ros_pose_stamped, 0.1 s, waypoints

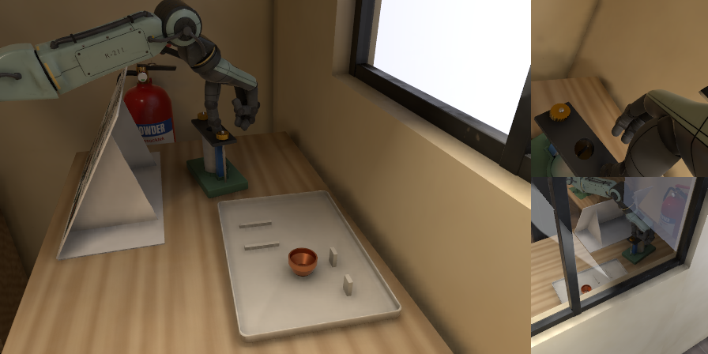R 721 212 951, 0 0 -100, 88 47 0, 45, tips 22 22 149, 31 85 150, 8 85 150, -13 49 80. Camera 590 -630 1289, 21 85 -49, 97 -24 0
pose: {position: {x: 0.7214, y: 0.2122, z: 0.9508}, orientation: {x: 0.513, y: 0.858, z: -0.002, w: 0.000}}
gripper: {position: 0.0446}
thumb: {thumb_x: 0.0217, thumb_y: 0.0217, thumb_z: 0.1492}
index: {index_x: 0.0309, index_y: 0.0855, index_z: 0.1497}
middle: {middle_x: 0.0078, middle_y: 0.0853, middle_z: 0.1500}
ring: {ring_x: -0.0135, ring_y: 0.0487, ring_z: 0.0799}

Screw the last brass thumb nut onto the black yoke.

pose: {position: {x: 0.7337, y: 0.2083, z: 0.9508}, orientation: {x: 0.511, y: 0.860, z: 0.001, w: 0.004}}
gripper: {position: 0.0408}
thumb: {thumb_x: 0.0216, thumb_y: 0.0260, thumb_z: 0.1488}
middle: {middle_x: 0.0077, middle_y: 0.0853, middle_z: 0.1496}
ring: {ring_x: -0.0134, ring_y: 0.0487, ring_z: 0.0796}
